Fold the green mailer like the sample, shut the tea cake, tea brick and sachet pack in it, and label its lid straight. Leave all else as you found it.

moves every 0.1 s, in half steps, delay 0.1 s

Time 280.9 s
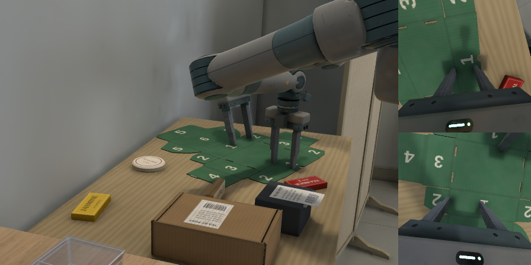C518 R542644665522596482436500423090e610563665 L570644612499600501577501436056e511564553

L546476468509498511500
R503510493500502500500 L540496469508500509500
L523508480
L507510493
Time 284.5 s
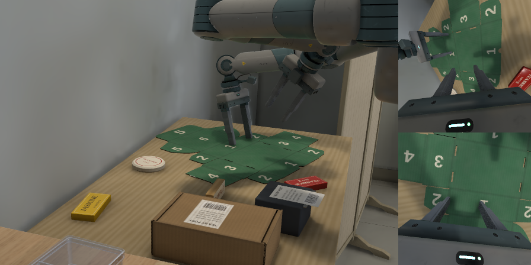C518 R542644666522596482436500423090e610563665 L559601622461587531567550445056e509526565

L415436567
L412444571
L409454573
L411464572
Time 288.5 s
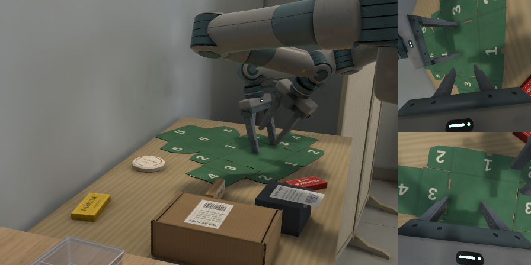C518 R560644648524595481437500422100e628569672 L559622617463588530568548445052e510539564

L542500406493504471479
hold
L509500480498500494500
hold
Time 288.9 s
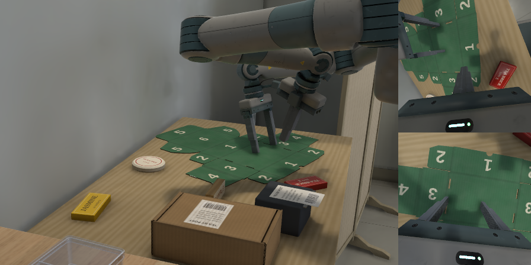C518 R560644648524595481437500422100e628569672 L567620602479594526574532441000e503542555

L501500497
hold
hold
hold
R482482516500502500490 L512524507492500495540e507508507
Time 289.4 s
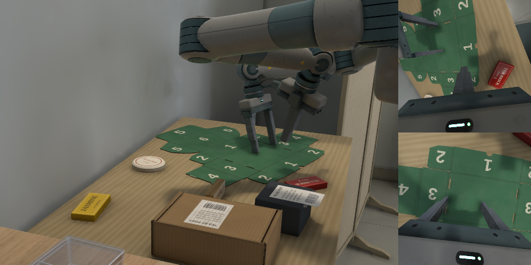C518 R560644648524595481437500422100e628569672 L567620602480595525574531441000e503542555

R460458538501502502500 L523548514484500489540e512520511
R436452560 L532566520479500485540
R421464570 L535570520477500484516
R421496570 L536570519477502484500
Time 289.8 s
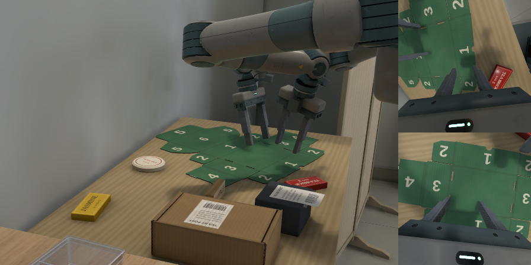C518 R553639655523595480436500423090e624566672 L571628604485598516576522439056e505545557

R427520564 L534570519480502484500
R452532543504500502500 L524564515486502490500
R475532524 L511554510
R493528507 L502542503
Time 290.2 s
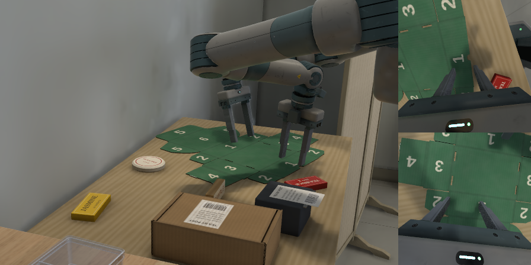C518 R542642665523595481436500423090e610562666 L575641608493600505576508436056e511553560

R500524500 L500528500
L499516498
hold
R501514497 L498504501
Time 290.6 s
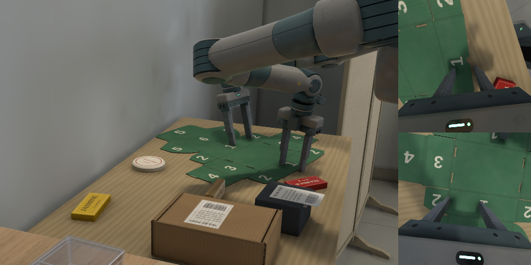C518 R542644665522596482436500423090e609562665 L576644608493600505576508436056e512556559

hold
hold
L498502501500498500500
L495500503
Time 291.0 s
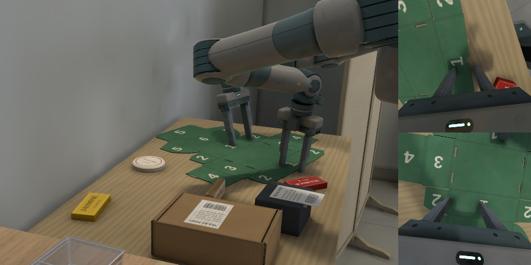C518 R542644665522596481436500423090e609562665 L576644608494600505576508436056e512556559

L491500508
L486500511
L484498513
hold
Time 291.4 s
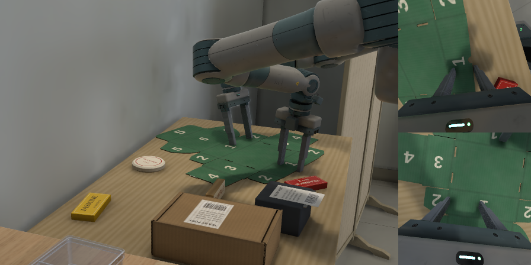C518 R542644665523596481436500423090e609562665 L574645609494600504577507436057e511555559

L492498505
hold
hold
R504514495
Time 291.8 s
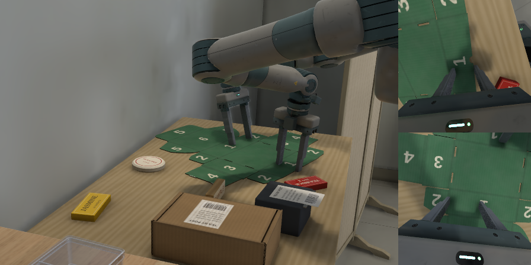C518 R542644665522596482436500423090e609562665 L573645609494600504577507436057e511555559

hold
L496496505
L494486506505500504500
L493474507508500509500
L493464507510500512500
L493456507514500515500
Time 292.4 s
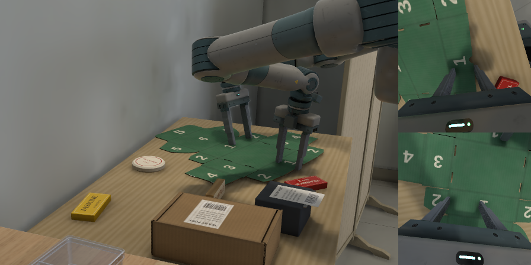C518 R541644665522596482436500423090e609562665 L573642609491599507576511436058e511553560

L492450510515500516500e503466519
L492450510516500518500e504464521
L494462509
L493478507508498509500
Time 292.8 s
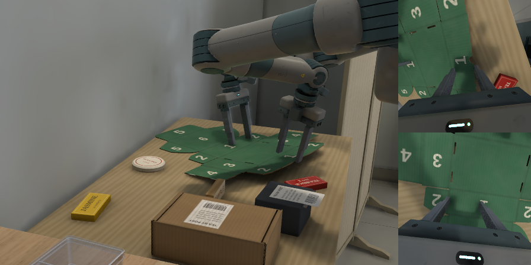C518 R541644665522596482436500423090e609562665 L573634610483598513575521437058e511548562

L494490506
hold
hold
hold
L490460511514500515500
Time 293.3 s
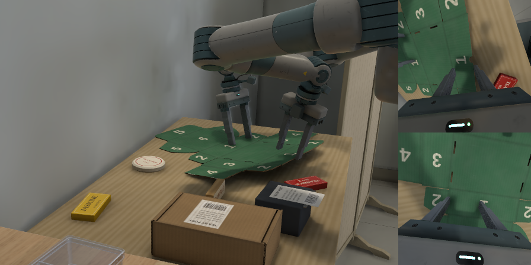C518 R541644665522596482436500423090e609562665 L573633610482597514575523438058e512548563

L484424515524500525500
L475394524530500535500
L466384532531500537500
L453386542525500527500
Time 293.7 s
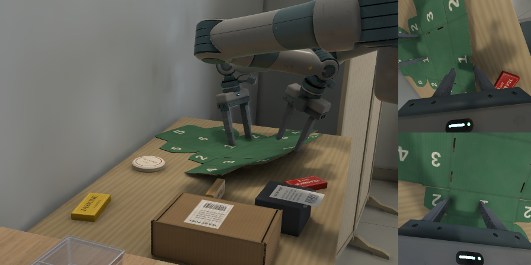C518 R541644666522596482436500423090e609562665 L571624611473594522572535440058e513543566

L443392551
L428404561
L419414569506498506500
L412424574e469428470
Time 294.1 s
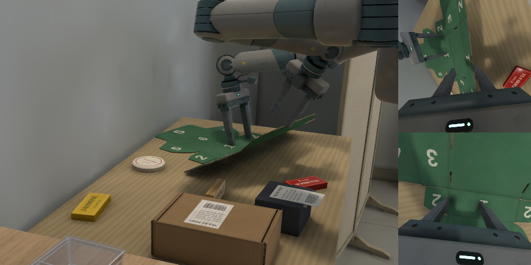C518 R541644666521596482436500423090e609562665 L562604619463588530567548443057e510526566

L412430574
L415434572
L412442571
L409452576
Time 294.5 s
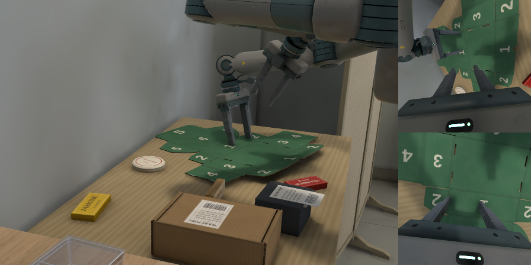C518 R541644666522596482436500423090e609562665 L547593631461587531567550444056e506517562

L411464572
L436478551
L472490523
L520504483
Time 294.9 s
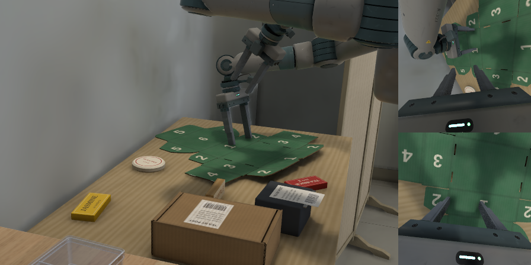C518 R541644666522596482436500423090e609562665 L534588642461587531567550445056e504514559

L558516450
L583530430
L591540424e517528522
L590554425e520536527
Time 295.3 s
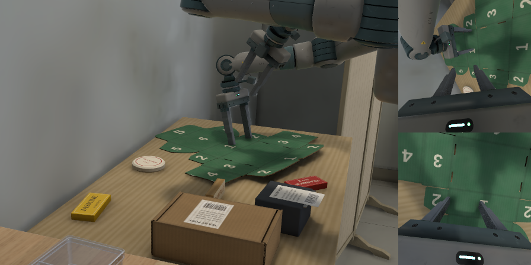C518 R541644666522596482436500423090e610562665 L541590636461586532566550445056e505516560

R507508493499500498510 L584564427
R511478488 L580576432
R519448481 L575584435
R536430467499500498500e537488528 L569592441
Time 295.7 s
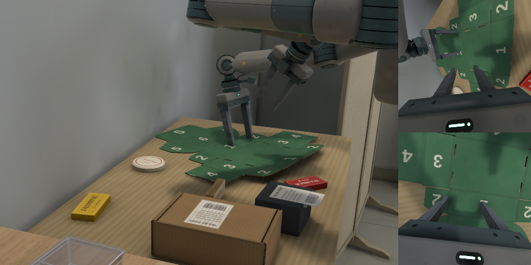C518 R542643665522596482436500423100e610563666 L555600624461586532566551445056e509523565

R554432451e552496533 L562598445
R570458435498500497500e561512527 L552606452
R575484428 L541614457
R568522432 L529618464
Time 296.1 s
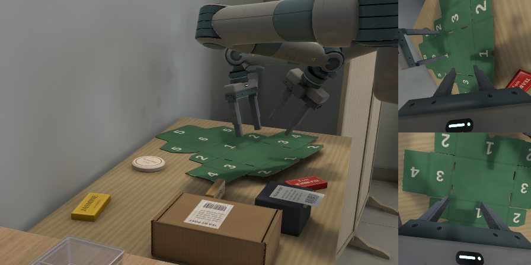C518 R551633657522596482436500423100e622563673 L567619615461586532566551445056e516541570

R556552443 L519616471
R539564461 L512582478
R519556478 L504540488
R508540490497500499500 L493494500
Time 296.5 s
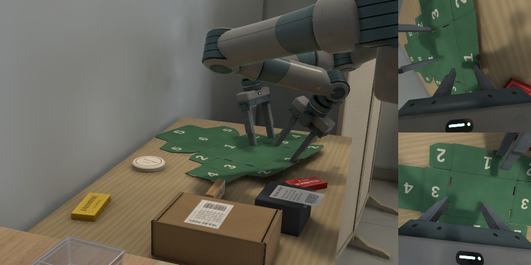C518 R559640649523595481436500423100e627568673 L570635611461586532566550445056e519551569

R502528496 L480464510
L468448521
L459448529
L450456537502500503500
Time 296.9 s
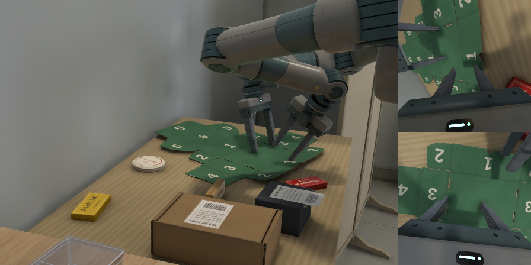C518 R560644648524595480436500423100e628569672 L568632612461586532566550445056e517548568

L447464544507500507500
L442478547510500512500e486466497
L441492548513500516500
L442510547514500517500
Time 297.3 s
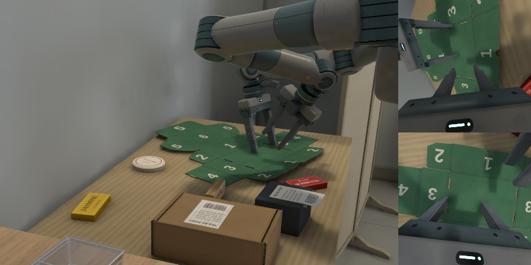C518 R560644648524595480436500423100e627569672 L559626619458584534565554446056e513542567

L449520543515500516500
L467516526509500511500
L490502507503500501500
L520480483491500489500
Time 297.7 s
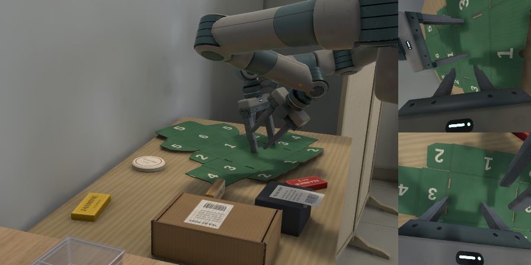C518 R560644648524595480436500423100e627570672 L551628626451577540560563451056e513542567

L542464461483500478500
L556452440476500470500
L560452420473500465460
L561468396478502462460e454480451
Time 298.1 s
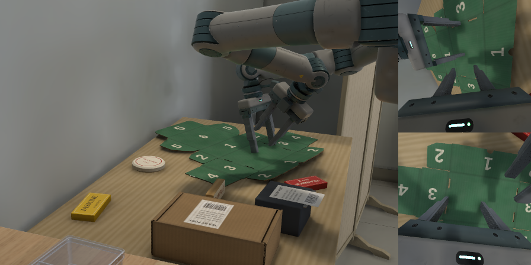C518 R560644648524595480436500423100e627570672 L557623619461586532566551445056e510537564

L556486385485504462460e448502434
L540498407492504472484
L522502445496502483500
hold
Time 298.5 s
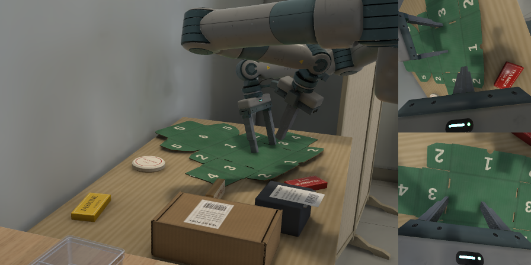C518 R560644648524595480436500423100e627569672 L565620604477594526573534441000e504538557

hold
hold
hold
hold
hold
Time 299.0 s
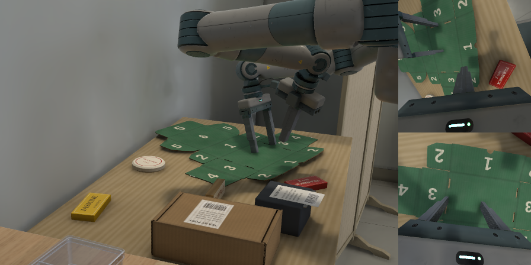C518 R560644648524595480436500423100e627569672 L566620602480595525574531440000e503538555

R486482519501500502490 L512522507494500499540
R468456540 L524542515491500497540
R444448565502500503500 L533558522488500496540
R428460573 L536562522488498496516
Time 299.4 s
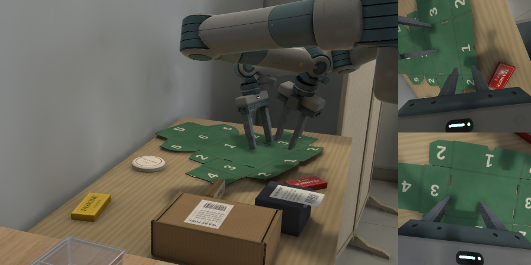C518 R557640652524595480436500423090e626568672 L568625604481596522574528439053e504540556

R422492572 L537562521486498497500
R425520565 L536564519488500496500
R448534545 L526562514490500495500
R475536524 L512558507494500494500
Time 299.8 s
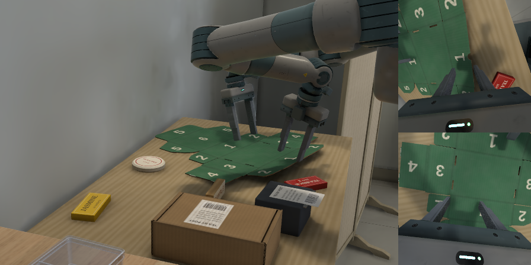C518 R544639664523595480436499423090e614562669 L574635608483598514575522438056e511548562

R493532507 L504544502497500495500e504522495
R500526500 L498530501497500495500
R501516497 L495516503
L490508507
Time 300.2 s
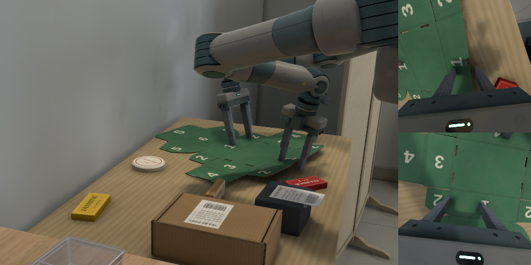C518 R542644666523596481436500423090e609562665 L575642608486598511576518437056e513552563

L487502509501500502500
L488498510502500503500
L491488508508500509500
L493476504511500514500
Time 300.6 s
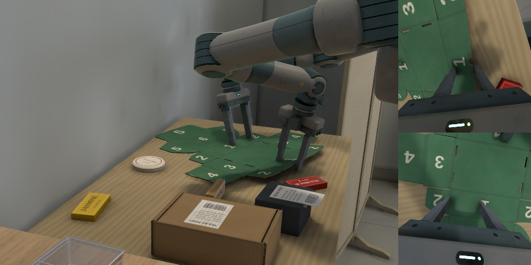C518 R542644666523595481436500423090e609562665 L573643610485598512575520437057e513552562

L493458504517500520500
L493444504520500523500
L490428507522500526500
L488418510522500526500
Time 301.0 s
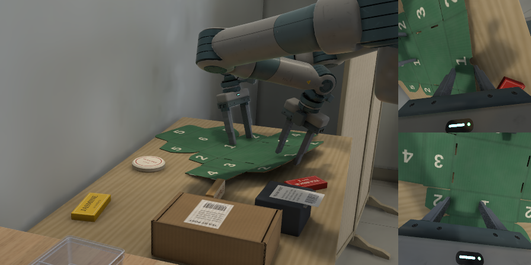C518 R542644666523595481436500423090e609562665 L572635611473594522572535440056e515548566

L483406514521500525500
L477400520519500521500
L469398525513500516500e494428513
L462402529509500511500e485420503
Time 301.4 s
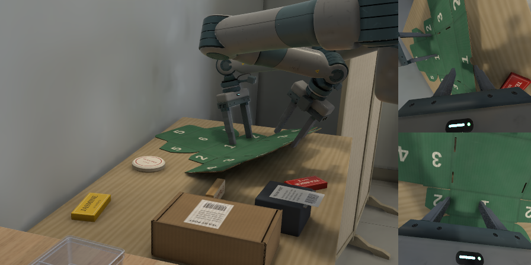C518 R542644666523596481436500423090e609562665 L568619614461586532566550445057e516539570

L455406537
L453416538
L465440527
L481468515
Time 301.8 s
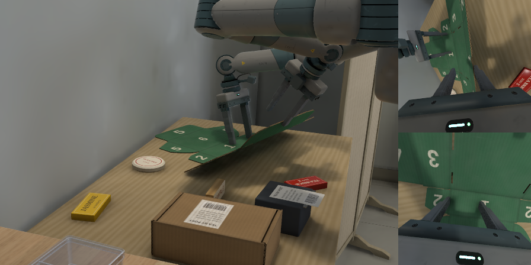C518 R542644666523596481436500423090e609562665 L562606619459585534565553446057e513529569

hold
L498496501
hold
hold
L480484517499500498500
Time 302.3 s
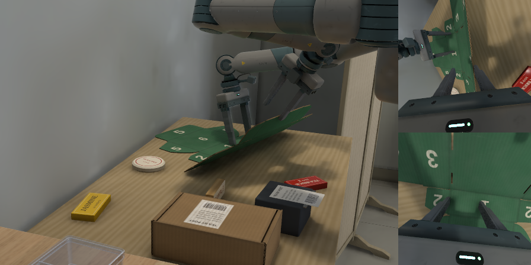C518 R542644666523596481436500423090e609562665 L560603620459585534565553446057e511526568

L461468532495500496500
L444454546
L436452551497500495500
L432452553
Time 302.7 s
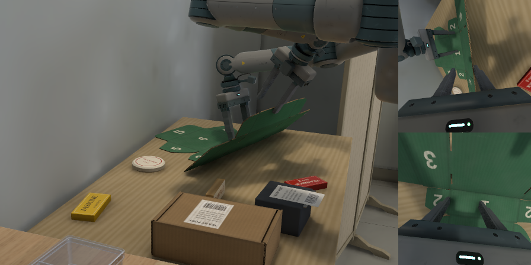C518 R542644666523596481436500424090e609562665 L555598625461586532566551445057e509522566

L430456555
L430462557
L430468557501500502500
L428474558
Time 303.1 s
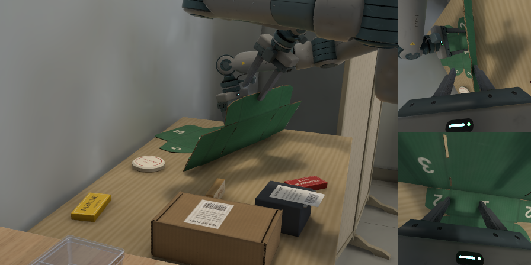C518 R542644666522596481435500424090e609562665 L542591636462587531567549444057e505515560

L432480556
L450488540
L478494517
L521504481e501500502
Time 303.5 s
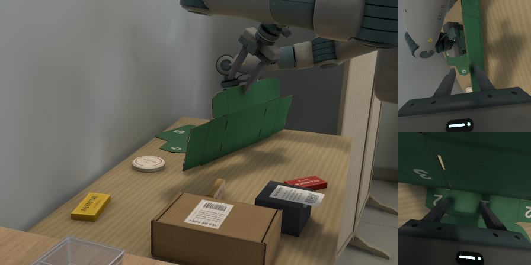C518 R542644666523596481435500424090e609562665 L533589643462587532567550444057e504514559

L560514449e504504507
L583528430e514514517
L590540422
L590554422
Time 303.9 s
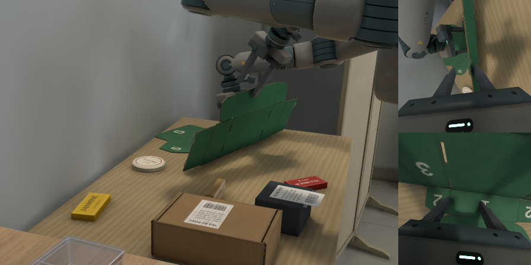C518 R542644666522596481435500424090e609562665 L542591635461586532566550445056e505514560

R504508495500498500510 L587564425
R509480492 L581574431
R520448483 L577582436
R538430466 L571590440
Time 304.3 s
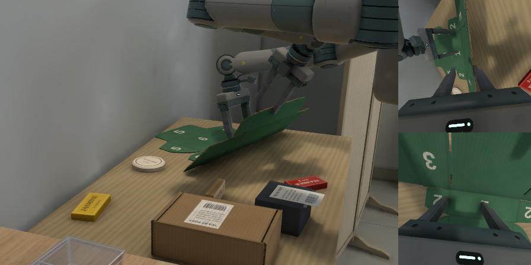C518 R543641665523596481436500423100e611562667 L558604622461586532566550445056e510525566

R556432450e557498537 L567596445
R572456434499500498500 L555606452
R576484427498500497500 L542614461
R570522431 L532620468e527588501
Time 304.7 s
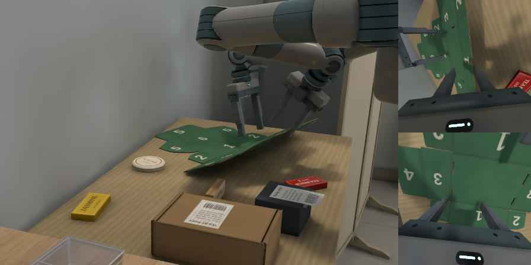C518 R553633656522596482436500423100e623563673 L567621615461586532566550445056e516540570

R557552441 L523616473e527582497
R538564459 L516584480
R521556477
R508540490
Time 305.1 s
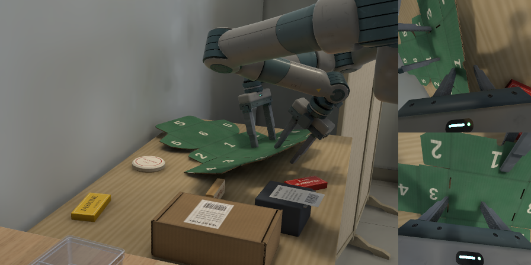C518 R560642649524595481436500423100e628569673 L570637611461586532566550445056e520551570

R502528496 L502502496
hold
R501514497
hold
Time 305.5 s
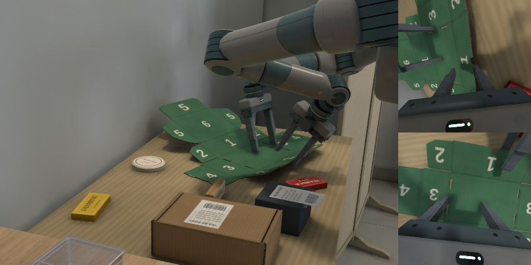C518 R560644649523595481436500423099e628569672 L571637611461586532566550445057e520552570

hold
L487478506
L476458511
L464446521
L456448528
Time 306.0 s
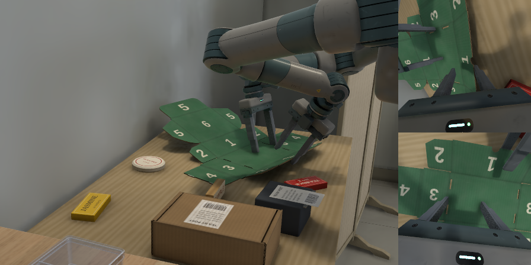C518 R560644649523595480436500423099e628570672 L570635612461587532566550444057e518549569

L448452538505500504500
L443462544508500509500
L439476549511500514500
L436492551514500517500
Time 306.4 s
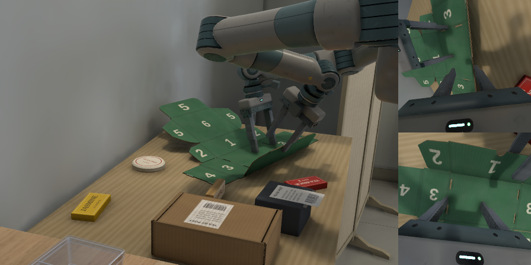C518 R560644649523595480435500424099e628570672 L561626618460585534565552445057e513541567

L437512550515500519500e501498502
L443524544514500517500e504508502
L461518528e504506502
L487504509502500503500
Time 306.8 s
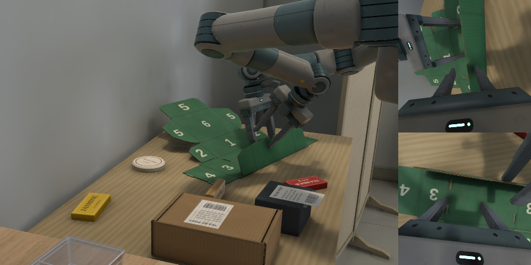C518 R560644649523595480435500424099e628570672 L553627625453579539560561449057e513540567

L515480483492500491500
L537464462484500479500
L554452439476500470500
L559450419473500465460
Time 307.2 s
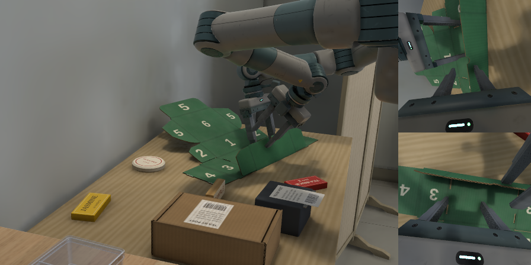C518 R560644649523595480435500424099e628570672 L555625623457583536563556446057e511538566

L560466394478502462460
L556486380485504462464e450504434
L541498405492502472500
L524500444496502483500
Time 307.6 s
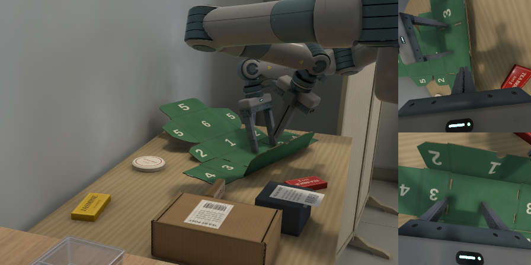C518 R560644649523595480435500424099e628570672 L563620609474593527571537441000e506536560

R503514498
hold
hold
hold
